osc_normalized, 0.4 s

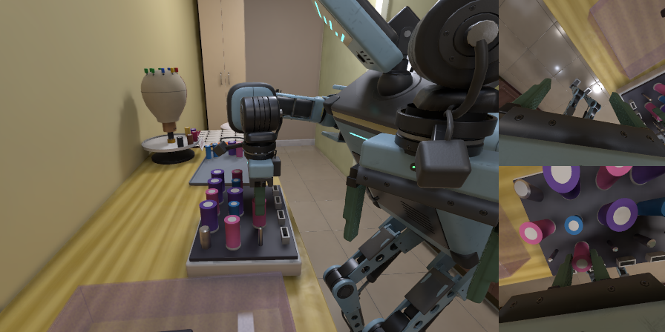R 473 17 112, 1 1 -100, -21 -98 -1, 31. L 403 331 219, 0 0 -100, 47 -88 0, 110. Base. Camera 619 498 414, -23 -90 -38, -97 26 -2

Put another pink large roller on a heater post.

[0.006, -0.002, -0.037, 0.000, 0.000, 0.000, 0.50, 0.000, 0.000, 0.000, 0.000, 0.000, 0.000, -1.00, 0.000, 0.000, 0.000]
